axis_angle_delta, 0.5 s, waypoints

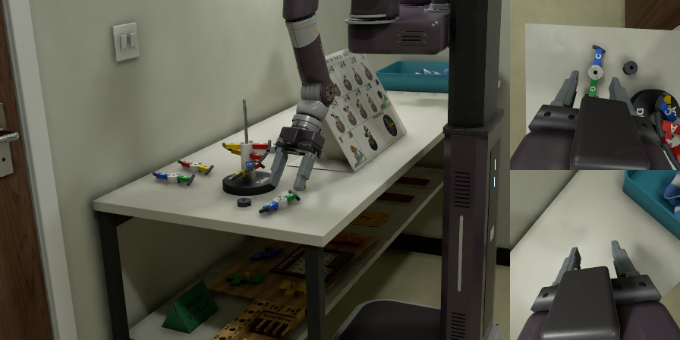R 275 -558 1005, 46 -37 -80, -63 -78 0, 60. L 156 488 853, 11 60 -79, 98 -19 -1, 60. Base. Camera -517 1851 1350, 46 -84 -29, -88 -47 -6

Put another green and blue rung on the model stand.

right position: 0.0 0.0 0.0
left position: 0.6 2.1 -3.3; rotation: -0.79 0.52 -0.33 0.1
base: 0.0 0.0 0.0
